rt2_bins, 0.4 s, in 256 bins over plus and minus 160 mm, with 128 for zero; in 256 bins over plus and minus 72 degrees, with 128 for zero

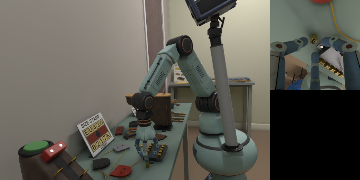R 275 357 51, 0 -1 -100, 13 -99 1, 32, tips 0 -24 146, 21 12 146, -21 12 146. Base. Camera 89 1107 485, 27 -95 -17, -96 -26 -8

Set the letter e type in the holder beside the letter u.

0 128 128 123 128 128 128 200 128 130 128 127 128 128 129 127 128 128 128 128
